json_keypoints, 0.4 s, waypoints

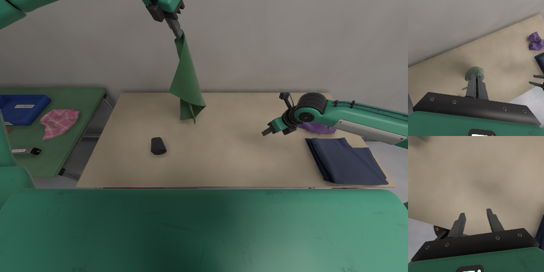R 477 -301 1038, 24 14 -96, 41 -91 -3, 51. L 682 91 1345, 38 -27 -89, -57 -82 0, 3. Base. Head 0 57. Camera 125 -1 1549, 54 0 -84, 0 -100 0
{"right": {"points": [448.6, -317.9, 1153.0, 463.0, -269.2, 1038.7, 492.0, -333.5, 1036.7]}, "left": {"points": [636.7, 122.6, 1451.2, 676.0, 81.5, 1344.9, 688.9, 100.1, 1344.9]}, "base": [0.0, 0.0, 0.000], "head": [0.001, 1.000]}

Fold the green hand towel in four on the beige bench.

{"right": {"points": [430.0, -291.1, 1172.5, 453.1, -236.5, 1062.3, 483.9, -300.0, 1060.0]}, "left": {"points": [625.2, 106.0, 1458.8, 672.6, 77.5, 1351.7, 680.0, 98.8, 1351.7]}, "head": [0.003, 0.999]}
